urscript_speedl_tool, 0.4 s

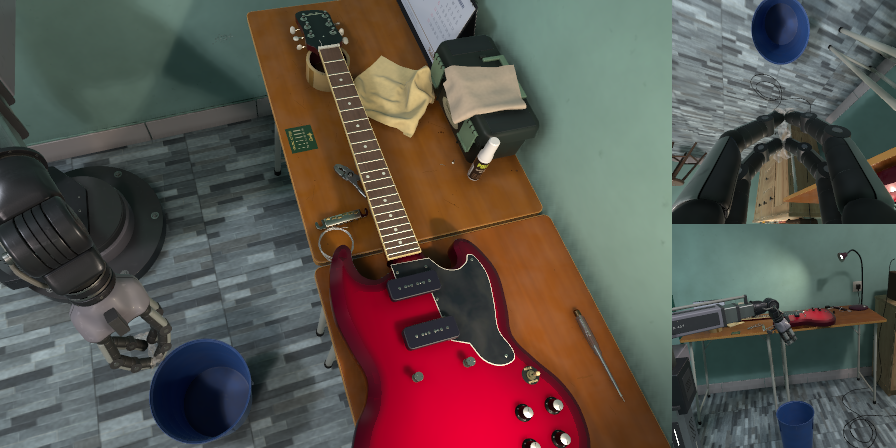R -226 728 145, 25 92 -31, 78 0 63, 0, tips 18 -7 148, 18 9 147, -18 6 147, -18 -9 147. Camera 1479, 6 89 44, 100 -7 0

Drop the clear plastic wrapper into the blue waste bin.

speedl(in_tool([0.041, 0.000, 0.092, 0.00, 0.00, 0.00]), a=5)
rq_move(255)
set_thumb([0.000, 0.000, 0.000])
set_index([0.000, 0.000, 0.000])
set_middle([0.000, 0.000, 0.000])
set_ring([0.000, 0.000, 0.000])
